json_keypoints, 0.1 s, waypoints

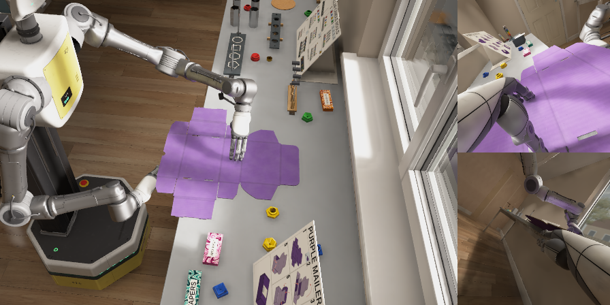R 417 -77 670, 30 54 -79, 38 69 62, 38, tips 30 105 101, 28 152 109, 5 166 110, -19 156 105. L 697 54 800, -13 -2 -99, -14 99 0, 104, tips 9 10 133, 25 -108 136, 6 -113 135, -11 -113 131. Base. Camera 784 -1111 2056, -6 67 -74, 99 11 2
{"right": {"points": [381.4, -142.0, 765.1, 406.3, -97.4, 652.7, 428.5, -57.5, 688.3], "thumb": [30.4, 104.6, 101.1], "index": [28.3, 151.7, 108.9], "middle": [4.6, 165.7, 109.7], "ring": [-19.4, 156.5, 105.3]}, "left": {"points": [713.5, 56.6, 919.2, 688.9, 115.6, 800.3, 705.9, -6.9, 800.3], "thumb": [8.7, 10.1, 133.0], "index": [24.5, -107.9, 136.2], "middle": [6.4, -112.7, 135.4], "ring": [-11.4, -113.3, 131.3]}, "base": [0.0, 0.0, 0.000]}

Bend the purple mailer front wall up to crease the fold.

{"right": {"points": [383.3, -149.3, 819.4, 408.0, -104.9, 706.9, 430.4, -64.7, 742.8], "thumb": [30.7, 104.9, 101.3], "index": [28.3, 154.3, 105.2], "middle": [4.5, 165.7, 109.7], "ring": [-19.2, 156.3, 105.8]}, "left": {"points": [714.8, 54.4, 915.5, 689.9, 115.3, 797.6, 705.4, -7.4, 795.9], "thumb": [8.8, 10.0, 133.1], "index": [24.9, -112.4, 134.9], "middle": [4.0, -115.3, 135.6]}, "base": [0.4, -0.1, 0.000]}
